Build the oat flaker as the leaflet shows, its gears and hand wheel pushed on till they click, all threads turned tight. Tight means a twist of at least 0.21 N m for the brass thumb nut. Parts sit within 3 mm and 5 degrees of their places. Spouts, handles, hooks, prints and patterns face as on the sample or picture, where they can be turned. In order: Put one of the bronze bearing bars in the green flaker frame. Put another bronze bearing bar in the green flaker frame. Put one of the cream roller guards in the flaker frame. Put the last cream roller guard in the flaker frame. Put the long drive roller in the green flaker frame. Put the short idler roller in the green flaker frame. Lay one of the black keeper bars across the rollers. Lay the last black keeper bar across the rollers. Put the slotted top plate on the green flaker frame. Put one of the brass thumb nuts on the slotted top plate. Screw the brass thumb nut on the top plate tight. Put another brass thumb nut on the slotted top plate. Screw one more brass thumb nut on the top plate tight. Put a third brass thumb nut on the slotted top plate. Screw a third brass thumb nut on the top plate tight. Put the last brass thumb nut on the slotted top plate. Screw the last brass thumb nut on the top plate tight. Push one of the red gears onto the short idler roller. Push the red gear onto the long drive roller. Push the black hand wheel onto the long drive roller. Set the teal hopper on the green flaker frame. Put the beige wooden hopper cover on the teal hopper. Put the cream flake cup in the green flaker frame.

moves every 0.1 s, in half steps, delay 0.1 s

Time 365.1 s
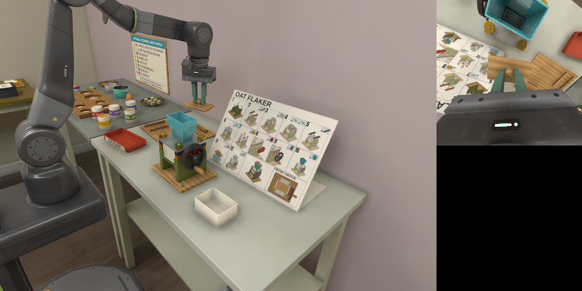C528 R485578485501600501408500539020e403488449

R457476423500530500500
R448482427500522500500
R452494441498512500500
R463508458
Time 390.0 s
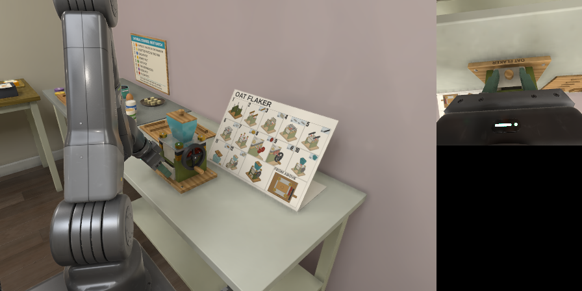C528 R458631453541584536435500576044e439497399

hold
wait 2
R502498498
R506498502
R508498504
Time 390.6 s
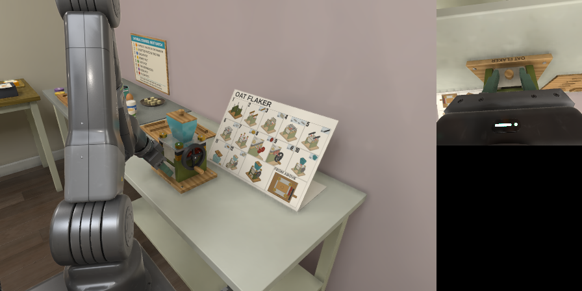C528 R459630453541584536435500576044e439498399

R510500505
R510500505
R500498498
hold
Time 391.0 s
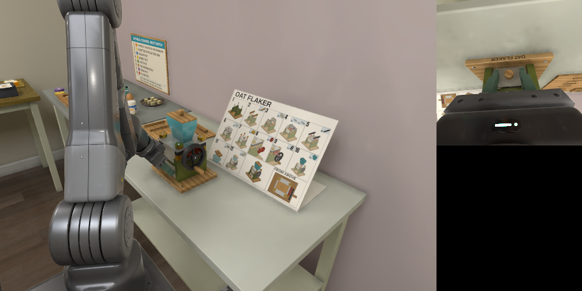C528 R460630454541584536435500576044e440498399

hold
hold
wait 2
R493500492
R483498483
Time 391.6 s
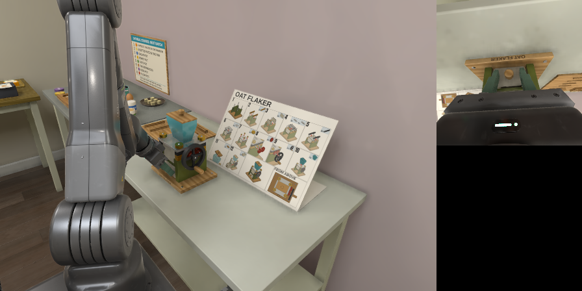C528 R459631454541584536435500576044e439498399

R474486474
R468472472500500500540
R474446474500500500540
R481422481500500500540
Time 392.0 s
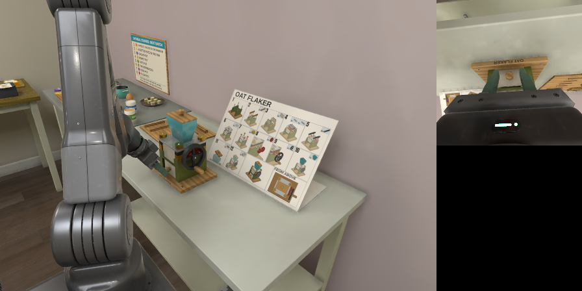C528 R453626449542584536435500576044e435493389

R485414485500500500540
R489422489498500500540
R493444492498502500528
R495466492
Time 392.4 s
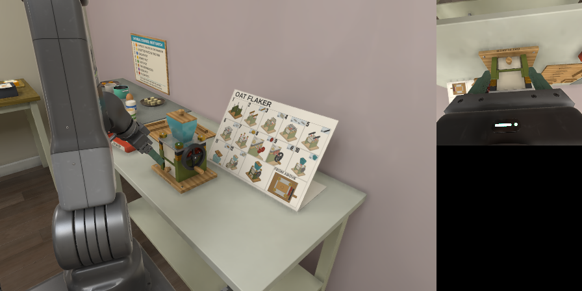C528 R450609446541584536435500576090e436486371

R496484496
hold
hold
hold
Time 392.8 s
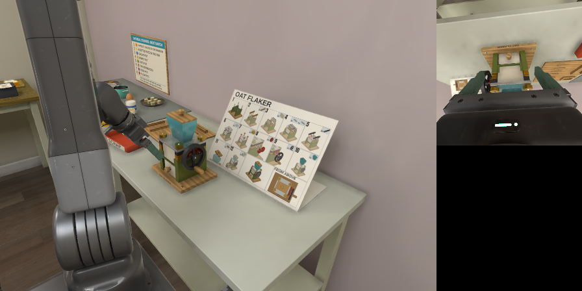C528 R449606445542584535436500577110e436486369

hold
hold
hold
R504500498
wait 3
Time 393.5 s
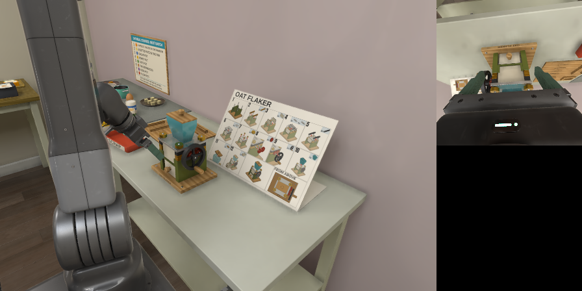C528 R450606445542584535436500577110e436486369

hold
hold
hold
hold
